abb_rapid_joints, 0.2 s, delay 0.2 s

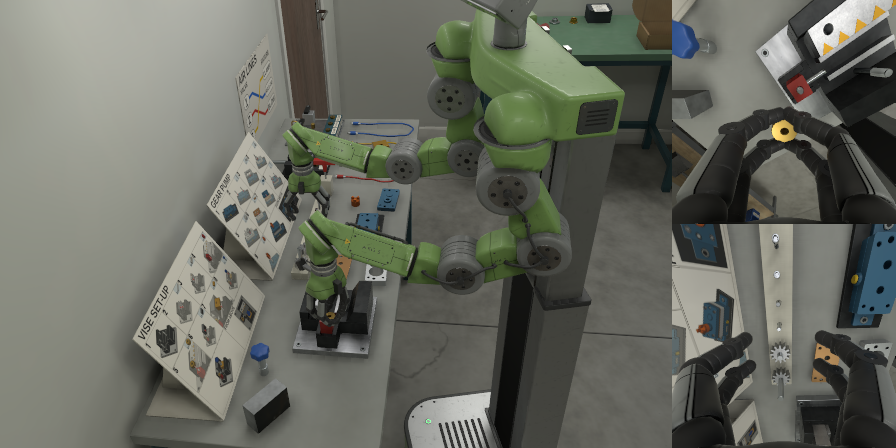R joints 26 -16 77 42 134 128 -57, 463 -381 131, 0 0 -100, -97 25 1, 69, tips 19 -43 147, 18 43 147, -18 43 147, -18 -43 146. L joints -19 -28 80 55 51 -136 109, 439 79 146, 0 1 -100, -77 -63 -1, 0, tips 20 5 145, 18 -6 146, -18 -4 144, -18 5 145. Torso joints 832. Base. Camera 448 1146 1196, -3 -81 -59, -99 9 -7
T_ROB_R: MoveAbsJ [25.7,-16.0,76.6,41.6,134.3,128.3,-57.1], vmax, fine, tool0;
T_ROB_R: g_MoveTo 69.5;
T_ROB_R: Set_thumb [18.5,-42.7,146.8];
T_ROB_R: Set_index [18.4,42.8,146.9];
T_ROB_R: Set_middle [-18.4,43.1,147.0];
T_ROB_R: Set_ring [-18.4,-42.9,146.5];
T_ROB_L: MoveAbsJ [-18.7,-28.5,80.1,55.4,50.8,-136.5,109.3], vmax, fine, tool0;
T_ROB_L: g_MoveTo 0.0;
T_ROB_L: Set_thumb [19.6,4.8,145.5];
T_ROB_L: Set_index [18.4,-5.8,145.8];
T_ROB_L: Set_middle [-18.4,-3.7,144.1];
T_ROB_L: Set_ring [-18.4,4.7,144.9];
Set_torso [831.6];
Set_base [0.0,0.0,0.0];

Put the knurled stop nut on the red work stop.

T_ROB_R: MoveAbsJ [25.7,-16.2,76.7,41.7,134.3,128.3,-57.2], vmax, fine, tool0;
T_ROB_R: g_MoveTo 70.1;
T_ROB_R: Set_thumb [18.5,-42.5,146.8];
T_ROB_R: Set_index [18.4,43.1,146.9];
T_ROB_R: Set_middle [-18.4,43.4,147.0];
T_ROB_R: Set_ring [-18.4,-43.3,146.5];
T_ROB_L: MoveAbsJ [-23.8,-24.1,81.1,47.3,47.3,-131.0,130.6], vmax, fine, tool0;
T_ROB_L: Set_thumb [18.6,-3.4,141.6];
T_ROB_L: Set_index [18.4,7.6,139.7];
T_ROB_L: Set_middle [-18.4,5.8,139.4];
T_ROB_L: Set_ring [-18.4,-6.3,139.6];
Set_base [0.1,0.1,0.0];
